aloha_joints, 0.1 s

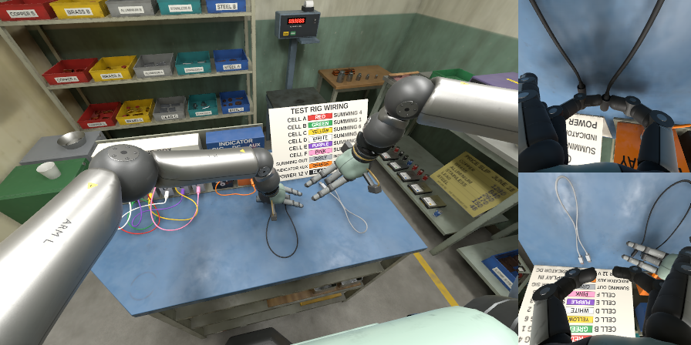R joints 114 67 -112 120 -77 0 42, 491 -336 1037, 20 4 -98, -18 98 0, 21, tips 0 -20 129, 23 102 129, 0 18 131, -23 101 131. L joints 85 -7 -111 70 -52 -12 64, 575 -164 871, 29 -24 -93, 25 95 -17, 8, tips 0 15 128, 23 -96 135, 0 -10 130, -23 -95 136. Torso joints 790. Base. Camera 135 -18 1517, 68 -13 -73, -19 -98 0
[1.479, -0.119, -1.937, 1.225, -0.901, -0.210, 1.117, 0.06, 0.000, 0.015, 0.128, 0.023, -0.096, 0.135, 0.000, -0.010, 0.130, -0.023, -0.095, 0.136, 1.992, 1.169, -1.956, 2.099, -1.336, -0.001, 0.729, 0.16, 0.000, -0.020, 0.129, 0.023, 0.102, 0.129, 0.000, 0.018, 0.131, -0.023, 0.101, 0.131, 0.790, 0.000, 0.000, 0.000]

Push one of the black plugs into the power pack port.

[1.573, -0.099, -1.897, 1.297, -0.964, -0.169, 1.176, 0.00, 0.000, 0.007, 0.124, 0.023, -0.089, 0.140, 0.000, 0.005, 0.122, -0.023, -0.088, 0.140, 1.997, 1.170, -1.953, 2.101, -1.342, 0.004, 0.731, 0.16, 0.000, -0.021, 0.130, 0.023, 0.103, 0.129, 0.000, 0.018, 0.131, -0.023, 0.103, 0.129, 0.787, 0.000, 0.000, 0.000]
